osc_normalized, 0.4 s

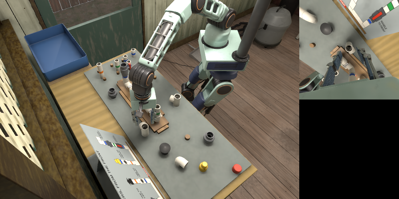R 409 504 135, 0 0 -100, 99 16 0, 58. Base. Camera 362 1001 926, 3 -61 -79, -100 -3 -1

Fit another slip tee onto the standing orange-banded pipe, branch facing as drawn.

[0.001, 0.000, -0.105, 0.000, 0.000, 0.000, 0.16, 0.000, 0.000, 0.000]
